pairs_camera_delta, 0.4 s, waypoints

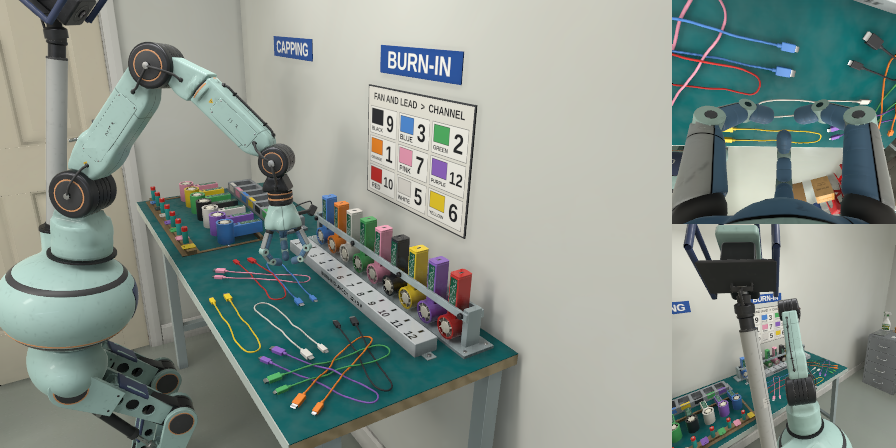R -121 95 1312, 7 96 26, 15 25 -96, 26, tips 0 -21 133, 18 10 133, -18 10 133. Base. Camera 683, -1 -93 -37

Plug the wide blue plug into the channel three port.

position x=+9 y=+37 z=+21 rotation rx=+1.3 ry=+30.1 rz=+7.6 grip=-1 thumb thumb_x=+0 thumb_y=-1 thumb_z=+0 index index_x=+0 index_y=+0 index_z=+0 middle middle_x=+0 middle_y=+0 middle_z=+0 | base forward=+0 left=+0 turn_left=+0.0
